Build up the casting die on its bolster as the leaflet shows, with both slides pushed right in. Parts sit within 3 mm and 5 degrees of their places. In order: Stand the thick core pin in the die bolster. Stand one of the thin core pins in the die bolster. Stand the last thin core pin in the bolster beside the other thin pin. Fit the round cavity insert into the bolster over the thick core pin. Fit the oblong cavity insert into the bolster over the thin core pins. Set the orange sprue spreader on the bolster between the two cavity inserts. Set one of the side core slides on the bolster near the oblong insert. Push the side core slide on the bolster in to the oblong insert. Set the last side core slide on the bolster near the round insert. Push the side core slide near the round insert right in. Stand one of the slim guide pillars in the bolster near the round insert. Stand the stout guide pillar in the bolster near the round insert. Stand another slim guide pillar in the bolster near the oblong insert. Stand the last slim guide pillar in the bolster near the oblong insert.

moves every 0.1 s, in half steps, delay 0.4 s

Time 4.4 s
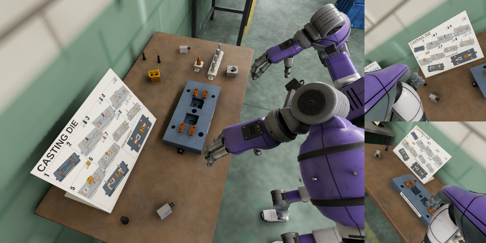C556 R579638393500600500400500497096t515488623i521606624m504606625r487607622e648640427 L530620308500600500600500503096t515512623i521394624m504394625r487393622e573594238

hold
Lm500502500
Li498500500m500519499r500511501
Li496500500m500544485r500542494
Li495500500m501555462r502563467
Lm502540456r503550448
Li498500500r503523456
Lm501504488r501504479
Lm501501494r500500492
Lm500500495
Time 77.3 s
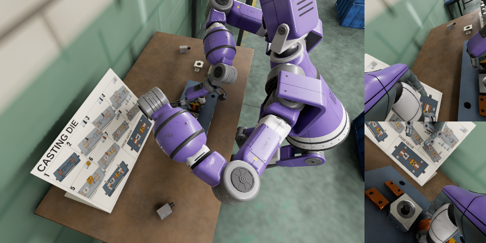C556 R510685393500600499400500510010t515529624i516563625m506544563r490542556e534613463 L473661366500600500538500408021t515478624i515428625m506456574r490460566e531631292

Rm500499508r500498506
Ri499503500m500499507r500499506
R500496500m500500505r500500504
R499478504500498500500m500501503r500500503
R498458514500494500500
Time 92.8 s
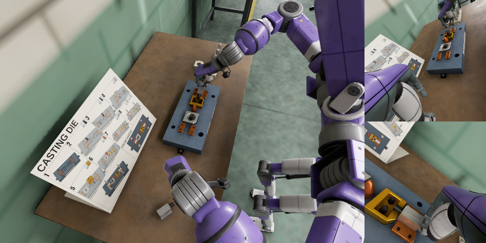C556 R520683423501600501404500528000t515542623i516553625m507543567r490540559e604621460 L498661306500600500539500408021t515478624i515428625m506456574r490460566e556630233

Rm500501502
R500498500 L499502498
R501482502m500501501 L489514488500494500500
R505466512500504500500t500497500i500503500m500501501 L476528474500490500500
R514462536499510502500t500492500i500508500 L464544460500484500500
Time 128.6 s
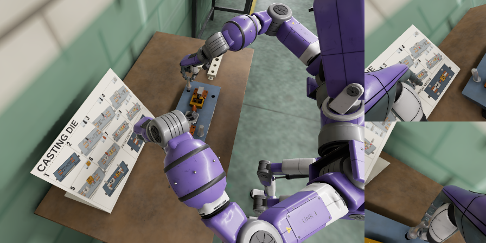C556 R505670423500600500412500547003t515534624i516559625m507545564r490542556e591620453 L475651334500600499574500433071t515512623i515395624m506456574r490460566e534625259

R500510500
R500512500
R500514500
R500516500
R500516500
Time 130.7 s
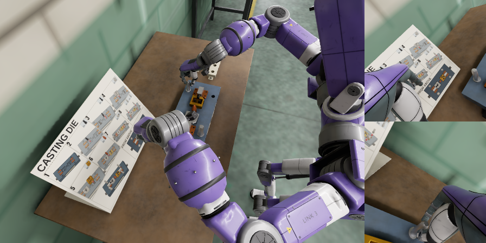C556 R504677423500600500412499547009t515530624i515563626m507545564r490542557e590623453 L475651334500600499574500433071t515512623i515395624m506456574r490460566e534625259

Rm499500502r500500503
R499498502m499500502
R504482507m500500502
R511468520500502500500m500500502
R528470548500506500500m500500502
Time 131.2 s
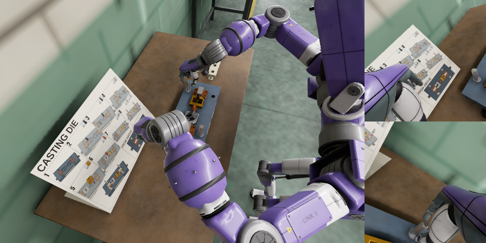C556 R504677423500600500412499547017t515524624i515569626m507544569r490541564e590623453 L475651334500600499574500433071t515512623i515395624m506456574r490460566e534625259

R544480576499510498500m500500502e558492530
R553486589498512499500m500500502e571498534
R552490591500512500500m500500502e572508532
R554492591501514498500e570506525
R554496593501514498500
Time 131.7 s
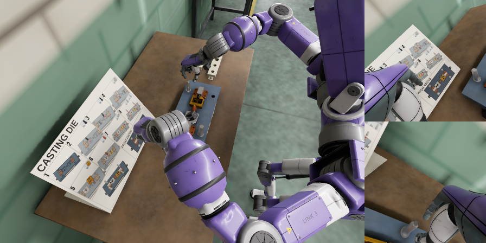C556 R509671431500600500413500550017t515524624i515570626m506544572r490540566e598621457 L475651334500600500574500433071t515512623i515395624m506456574r490460566e534625259

R554496593500512500500
R552492593500512500500
R554498591501512498500
R554498591500512500500e557506506
R552498591500514500500
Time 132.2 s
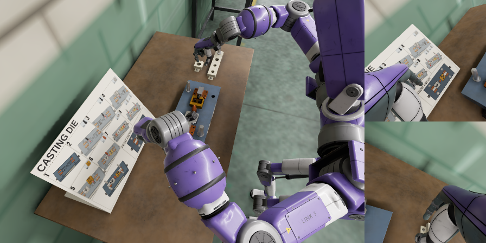C556 R523669456500600500420500560017t515524624i515570626m506544574r490540566e618624464 L475651334500600500574500433071t515512623i515395624m506456574r490460566e534626259

R552500591500514500500
R554504591501512498500
R550504586500510500500
R535512565502508501500
R523518540502506501500
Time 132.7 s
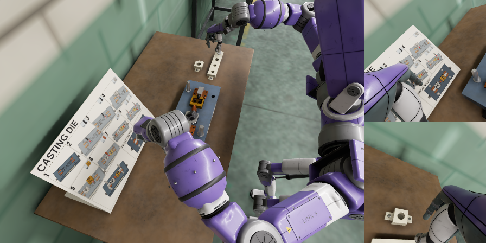C556 R538668481500600499428500569017t515524624i515570626m506544574r490540566e633627466 L475651334500600499574500433071t515512623i515395624m506456574r490460566e534625259

R510512515
R503504505
hold
hold
R499514498
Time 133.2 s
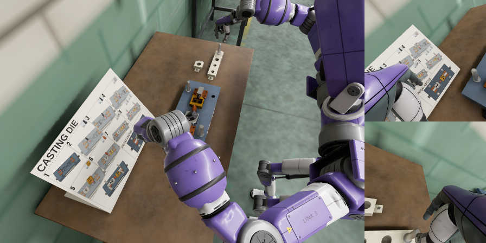C556 R548671498500600499433500574017t515524624i515570626m506544574r490540566e639630466 L475651334500600500574500433071t515512623i515395624m506456574r490460566e534625259

R497530495
R499538498
R500536500t500502500i500497499
R500528500t500503500i501494499
R500518500t500507499i501491498m500500498r500500498
R500510500t500504500i500496500m499500500r500500501
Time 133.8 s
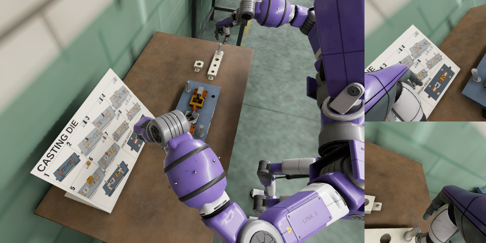C556 R548675498500600500433500574017t515524624i515570626m506544574r490540566e639631466 L475651334500600499574500433071t515512623i515395624m506456574r490460566e534625259

Rt500503500i500498500m500500501r500500501
Rt500502501i500499501m500500501
Rt500503500i500497500
Rt500504500i500497500
Rt500505500i500496500
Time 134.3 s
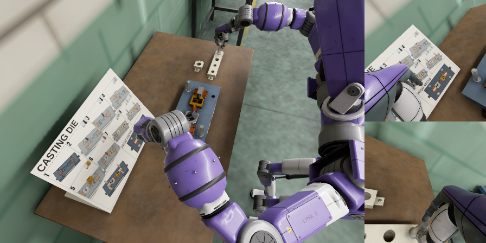C556 R548681498500600500433500574008t515530624i516562625m506543573r490540565e639631466 L475651334500600499574500433071t515512623i515395624m506456574r490460566e534625259

Rt500503499i500498499
Rt500508497i501492497m500500498r500500498
Rt501513495i502488495m500500497r500500497
Rt501514496i502487496m500500497
R499496498m500500497r500500497
R499478496501500498500m500500497r500500497
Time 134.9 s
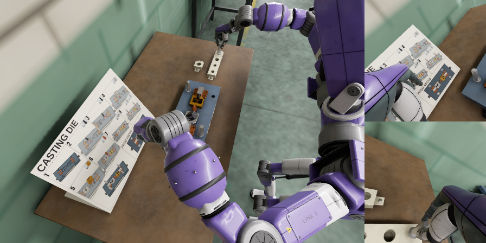C556 R548681498500600500433500574004t515533625i516560625m506543574r490540566e639631466 L475651334500600499574500433071t515512623i515395624m506456574r490460566e534625259

R498458487m500500497
R491460453500494500500m500500497r500500497
R485470418500490500500
R482478399499488498500m500500497r500501497
R483484397499488498500e485486500 Le498500499
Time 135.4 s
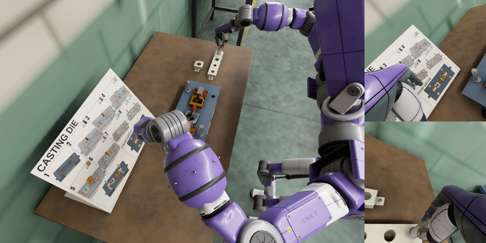C556 R548678497501600500433500574003t515534624i516559625m506544569r490540561e639631466 L475651334500600499574500433071t515512623i515395624m506456574r490460566e534625259

R483488397498488499500m500500497r500501498e482486499
R481488394498488499500e473488500
R481490394499488498500e465486500
R481488394500488500500t502513496m500501498r500501499e457482498
R481490396500488500500e451482496
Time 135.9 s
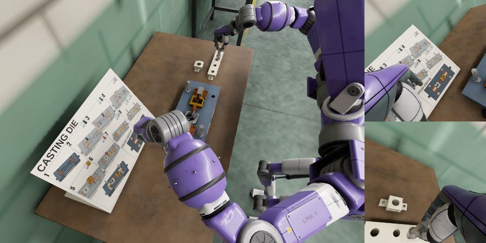C556 R544671474501600500426501568003t515534624i516560625m507544565r490541557e636628466 L475651334500600500574500433071t515512623i515395624m506456574r490460566e534625259

R481490394499486498500e445480494
R481492396499486498500e440476491
R481494396498488499500e432476484
R482496399500488500500e430480481
R484500406500488500500e433480478
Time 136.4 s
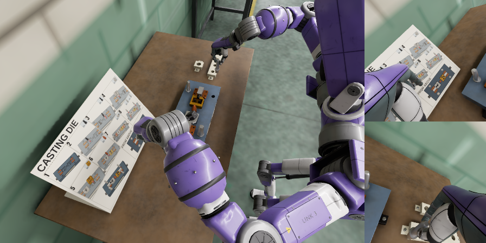C556 R538668445501600500419501559004t515534624i516560625m507545562r490542556e624624465 L475651334500600499574500433071t515512623i515395624m506456574r490460566e534626260

R489508426498492499500
R492514456498496499500
R496510478498496499500
hold
R500500500
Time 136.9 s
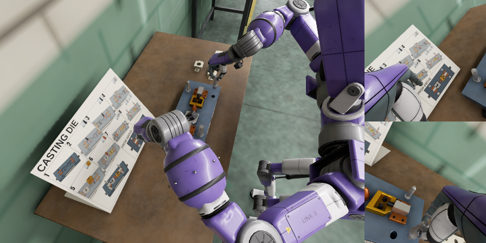C556 R534668418502600501413501549004t515534624i516560625m507545562r490542556e606618460 L475651334500600499574500433071t515512623i515395624m506456574r490460566e534625260

hold
R499500502
R501504504501500502500
R503506505501500504500
R501508504
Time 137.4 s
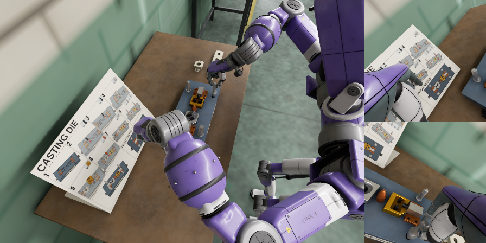C556 R533670414503600500412502547004t515534624i516560625m507545562r490543556e604619459 L475651334500600499574500433071t515512623i515395624m506456574r490460566e534626260

R499510502499500502500
R500510500
R502512501
R500516500
R500518500
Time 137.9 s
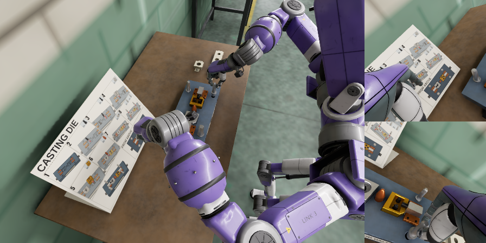C556 R533671415500600500412500547004t515534624i516560625m507545562r490542556e605620460 L475651334500600499574500433071t515512623i515395624m506456574r490460566e534626260

R500518500
R500514500
hold
hold
hold
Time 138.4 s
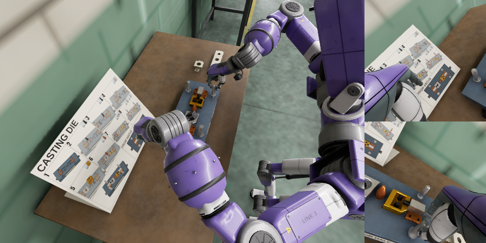C556 R533675415500600500412500547004t515534624i516560625m507545562r490543556e605622460 L475651334500600499574500433071t515512623i515395624m506456574r490460566e534626260

R499502502t501510497i501491497
Rt500503499i500497499
Rt500499500i500501500
Rt500499500i500501500
R500502500t500498500i500502500
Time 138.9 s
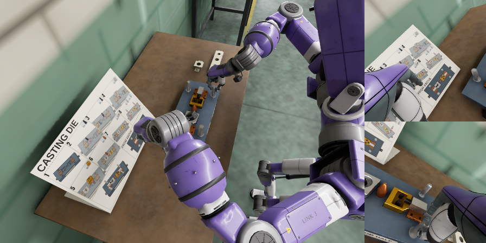C556 R533677414500600500412500547004t515534624i516559625m507545562r490543556e605623460 L475651334500600499574500433071t515512623i515395624m506456574r490460566e534626260

Rt500498500i500502500
Rt500494500i499506500m500500502r500499502
Rt500493500i499507500r500499505
Rt500495500m500499507r500498506
Ri500503500m500497506r500499506
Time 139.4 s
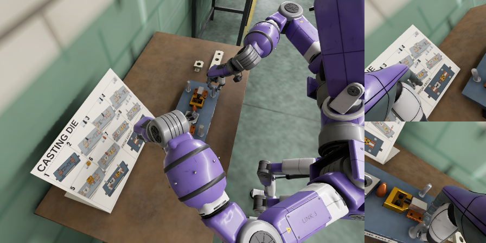C556 R533677415500600500412500548007t515531624i516562625m507545562r490542556e605623460 L475651334500600499574500433071t515512623i515395624m506456574r490460566e534626260

Rm500499507r500499505
Rm500500505
R500498500r500500502
R501480502
R502460509t500497500i500502500m499500501r500500501
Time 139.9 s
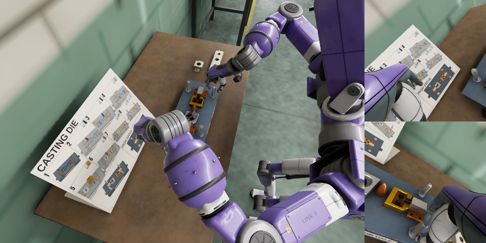C556 R533677415500600500412500547017t515525624i515569625m507543569r490540563e605623460 L475651334500600499574500433071t515512623i515395624m506456574r490460566e534626260

R506442529t500492500i500508500e531478507
R509432547t500486500i500513500e547478512
R510430559t500488500i500512500e551482511
R511438560
R508454550
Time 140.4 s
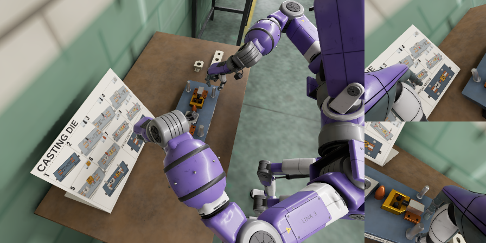C556 R533671416500600500412500547019t515523624i515571625m506543573r490540566e608620461 L475651334500600500574500433071t515512623i515395624m506456574r490460566e534625259

R506472537502500501500
R504488522
hold
hold
hold
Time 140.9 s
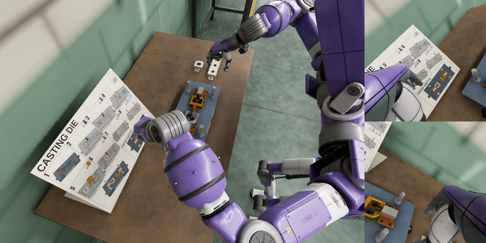C556 R536655430500600500412500547039t515510624i515584625m506543574r490540566e619618463 L475651334500600500574500433071t515512623i515395624m506456574r490460566e534625259

hold
hold
hold
hold
hold
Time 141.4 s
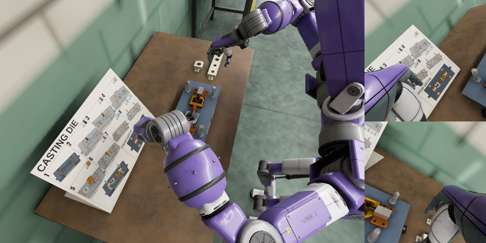C556 R536654432500600500412500547039t515510624i515584625m506543574r490540566e620618464 L475651334500600499574500433071t515512623i515395624m506456574r490460566e534625259

hold
hold
hold
hold
hold
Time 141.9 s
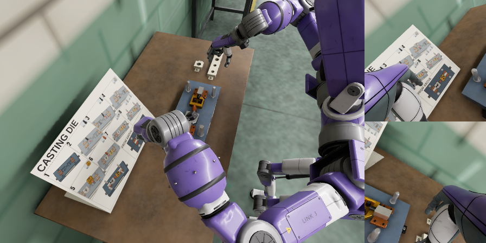C556 R536654432500600500412500547039t515510624i515584625m506543574r490540566e620618464 L475651334500600499574500433071t515512623i515395624m506456574r490460566e534625259

done
